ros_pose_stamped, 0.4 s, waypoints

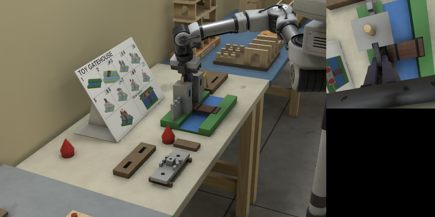R 766 -115 130, 5 -26 -96, -98 -20 0, 8. Base. Camera -174 1211 839, 56 -69 -45, -79 -62 -4
pose: {position: {x: 0.7657, y: -0.1153, z: 0.1303}, orientation: {x: 0.767, y: -0.627, z: 0.105, w: 0.085}}
gripper: {position: 0.0084}
base: {forward: 0.0000, left: 0.0000, turn_left: 0.000}

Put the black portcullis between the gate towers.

pose: {position: {x: 0.7662, y: -0.1160, z: 0.1305}, orientation: {x: 0.767, y: -0.627, z: 0.106, w: 0.085}}
gripper: {position: 0.0404}
base: {forward: 0.0000, left: -0.0002, turn_left: 0.000}
